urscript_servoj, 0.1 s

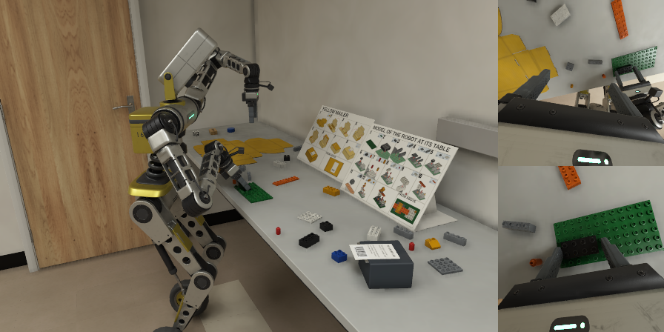R joints 31 25 -71 136 11 -96 52, 314 -5 28, 50 28 -82, 49 -87 0, 72. L joints -21 136 40 120 132 -78 49, 341 215 268, 0 0 -100, 0 -100 0, 110. Torso joints 368. Base. Camera 550 -1600 644, -12 94 -32, 99 12 -4
servoj([0.5323, 0.4279, -1.2410, 2.3738, 0.2001, -1.6796, 0.9012]) # right
rq_move(87) # right
servoj([-0.3658, 2.3679, 0.6897, 2.0865, 2.2972, -1.3602, 0.8591]) # left
rq_move(0) # left
set_torso([0.368])
set_base([0.000, 0.000, 0.0000])

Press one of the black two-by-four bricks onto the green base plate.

servoj([0.5448, 0.4140, -1.2268, 2.3876, 0.2190, -1.7128, 0.8990]) # right
servoj([-0.3670, 2.3677, 0.6886, 2.0882, 2.2956, -1.3582, 0.8597]) # left
set_base([0.000, 0.000, 0.0001])
